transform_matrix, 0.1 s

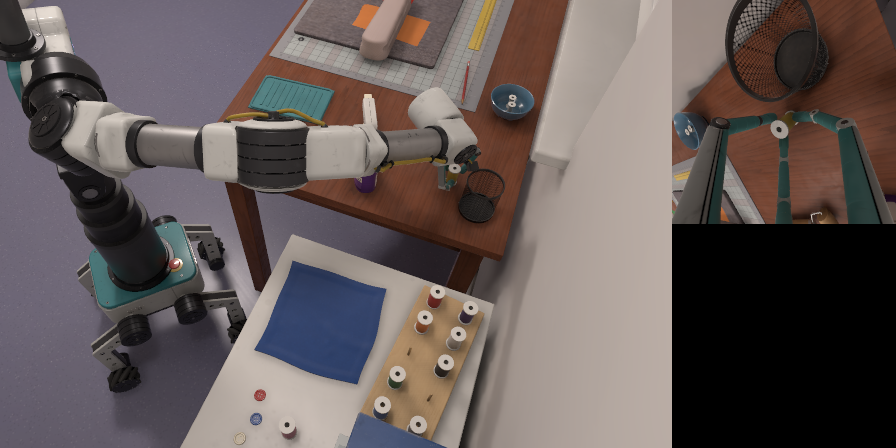R 787 -353 17, 41 10 -91, -89 28 -37, 27, tips 0 -19 200, 18 11 200, -18 10 200. Base. Camera 220 -937 971, 23 50 -84, 91 -41 1
matrix: -0.220 -0.886 0.409 0.787 -0.953 0.285 0.104 -0.353 -0.209 -0.366 -0.907 0.017; gripper: 0.027; thumb: 0.000 -0.019 0.200; index: 0.018 0.011 0.200; middle: -0.018 0.010 0.200
base: 0.000 0.000 0.000

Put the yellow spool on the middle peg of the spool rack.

gripper: 0.012; thumb: 0.000 -0.015 0.199; index: 0.014 0.009 0.199; middle: -0.014 0.008 0.199
